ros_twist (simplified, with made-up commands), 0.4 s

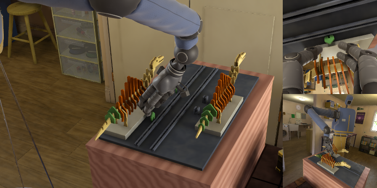R 630 -310 69, -36 32 -88, -84 -52 15, 38, tips 0 -31 177, 15 30 178, -15 30 178. Base. Camera 284 -1552 927, 20 82 -53, 96 -27 -5

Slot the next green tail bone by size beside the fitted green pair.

twist: {linear: {x: 0.000, y: -0.001, z: -0.052}, angular: {x: 0.00, y: 0.00, z: 0.00}}
gripper: {position: 0.039}
thumb: {thumb_x: 0.000, thumb_y: 0.000, thumb_z: 0.000}
index: {index_x: 0.000, index_y: 0.000, index_z: 0.000}
middle: {middle_x: 0.000, middle_y: 0.000, middle_z: 0.000}
cmd_vel: {linear: {x: 0.000, y: 0.000}, angular: {z: 0.000}}
